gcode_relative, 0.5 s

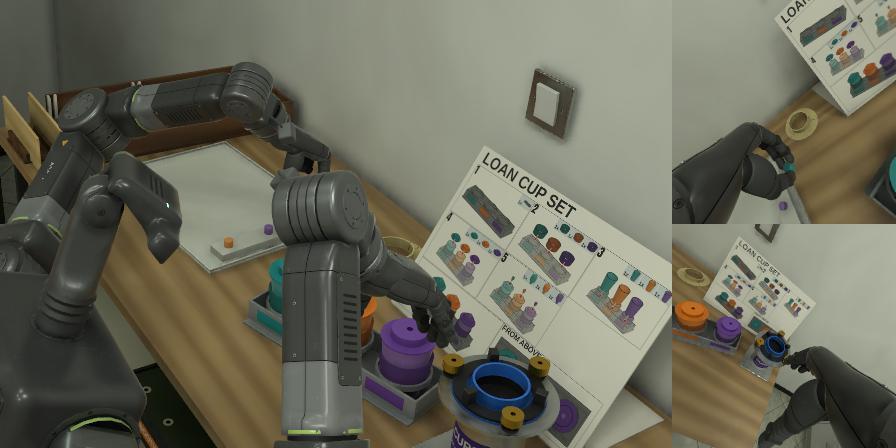R 395 -312 1123, 0 0 -100, 100 0 0, 96, tips 15 -12 123, 21 106 124, 4 106 125, -13 107 122, -28 104 102. L 590 214 985, 1 0 -100, -100 1 -1, 7, tips 15 -35 124, 24 -57 125, 7 -57 125, -10 -41 57, -22 -41 52. Base. Camera -106 -975 1759, 46 72 -51, 86 -50 8

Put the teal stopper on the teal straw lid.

T1 G91 G1 X0.0 Y-0.4 Z-0.1
T2 G91 G1 X-58.0 Y-89.5 Z16.5 A0.0 B0.1 C3.4 S0.0
T2 M100 (thumb) 0.1 -1.4 0.2
T2 M100 (ring) 0.3 -1.7 -0.8
